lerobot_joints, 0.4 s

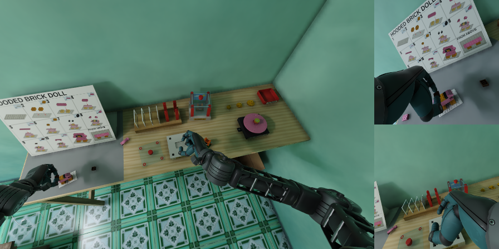R joints 16 40 -51 127 -3 -60 112, 471 -43 920, 31 67 -67, 91 -42 0, 13, tips 18 27 106, 18 67 108, 7 43 74, -10 40 66. L joints -10 77 -15 102 40 -40 52, 480 511 824, 1 -1 -100, -96 -28 -1, 4, tips 17 -33 107, 18 -59 108, 7 -45 63, -10 -42 56. Torso joints 369. Base. Head -13 60. Camera 225 -15 1516, 49 -11 -87, -23 -97 0
{"right_j1.pos": 16.1, "right_j2.pos": 40.2, "right_j3.pos": -51.5, "right_j4.pos": 127.5, "right_j5.pos": -3.3, "right_j6.pos": -59.9, "right_j7.pos": 111.8, "right_grip.pos": 13, "right_thumb_x.pos": 17.7, "right_thumb_y.pos": 27.3, "right_thumb_z.pos": 106.5, "right_index_x.pos": 17.7, "right_index_y.pos": 66.9, "right_index_z.pos": 107.5, "right_middle_x.pos": 6.5, "right_middle_y.pos": 43.5, "right_middle_z.pos": 74.0, "right_ring_x.pos": -10.2, "right_ring_y.pos": 40.5, "right_ring_z.pos": 66.0, "left_j1.pos": -10.0, "left_j2.pos": 76.8, "left_j3.pos": -15.4, "left_j4.pos": 102.3, "left_j5.pos": 40.1, "left_j6.pos": -39.7, "left_j7.pos": 51.9, "left_grip.pos": 4, "left_thumb_x.pos": 17.4, "left_thumb_y.pos": -32.8, "left_thumb_z.pos": 106.6, "left_index_x.pos": 18.2, "left_index_y.pos": -59.2, "left_index_z.pos": 108.2, "left_middle_x.pos": 6.7, "left_middle_y.pos": -44.5, "left_middle_z.pos": 62.8, "left_ring_x.pos": -10.1, "left_ring_y.pos": -42.3, "left_ring_z.pos": 55.9, "t1.pos": 368.7, "forward.pos": 0.0, "left.pos": 0.0, "turn_left.pos": 0.0, "pan.pos": -13.0, "tilt.pos": 60.1}

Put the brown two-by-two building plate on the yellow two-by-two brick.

{"right_j1.pos": 16.1, "right_j2.pos": 40.2, "right_j3.pos": -51.5, "right_j4.pos": 127.5, "right_j5.pos": -3.3, "right_j6.pos": -59.9, "right_j7.pos": 111.8, "right_grip.pos": 13, "right_thumb_x.pos": 17.7, "right_thumb_y.pos": 26.7, "right_thumb_z.pos": 106.3, "right_index_x.pos": 17.7, "right_index_y.pos": 66.9, "right_index_z.pos": 107.5, "right_middle_x.pos": 6.5, "right_middle_y.pos": 43.5, "right_middle_z.pos": 74.1, "right_ring_x.pos": -10.2, "right_ring_y.pos": 40.5, "right_ring_z.pos": 66.1, "left_j1.pos": -8.8, "left_j2.pos": 74.7, "left_j3.pos": -16.7, "left_j4.pos": 100.8, "left_j5.pos": 39.5, "left_j6.pos": -39.1, "left_j7.pos": 49.9, "left_grip.pos": 0, "left_thumb_x.pos": 18.1, "left_thumb_y.pos": -37.9, "left_thumb_z.pos": 104.1, "left_index_x.pos": 19.2, "left_index_y.pos": -54.1, "left_index_z.pos": 105.4, "left_middle_x.pos": 6.7, "left_middle_y.pos": -44.1, "left_middle_z.pos": 63.0, "left_ring_x.pos": -10.1, "left_ring_y.pos": -41.9, "left_ring_z.pos": 56.2, "t1.pos": 368.7, "forward.pos": 0.0, "left.pos": 0.0, "turn_left.pos": 0.0, "pan.pos": -13.0, "tilt.pos": 60.0}
